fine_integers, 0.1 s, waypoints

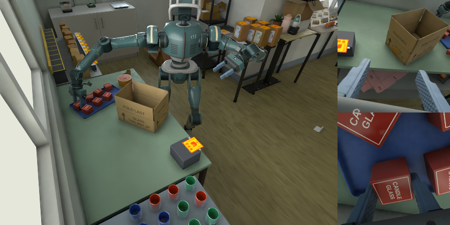R 401 -701 35, 23 -14 -96, 51 86 -1, 48. L 486 165 327, 26 -83 -49, -95 -31 1, 70. Base. Camera 1434 -133 880, -75 2 -66, 2 100 1
40066,-70055,3546,7537,27817,-1088,4806,48635,16495,32745,18607,-13413,10717,6965,0,0,0

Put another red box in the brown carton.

40066,-70055,5546,7580,27791,-1106,4602,48596,16516,32760,18608,-13412,10717,7047,11,1,-1
